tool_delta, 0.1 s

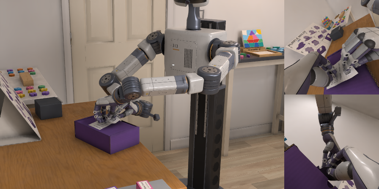R -116 570 1591, -66 34 -67, -8 -92 -39, 0, tips 15 42 124, 21 55 125, 4 53 126, -12 50 121, -27 50 109. L -153 566 1546, -21 97 15, 78 26 -57, 0, tips 15 -43 124, 21 -53 125, 4 -51 125, -12 -51 122, -28 -53 109. Base. Camera 1493, 0 28 96, 100 0 0

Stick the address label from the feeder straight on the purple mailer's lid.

R500500500t500505498i500497499m500499499l500500500 L502498517500500500501t501498499i500503499m500500500l500500500 B500500500
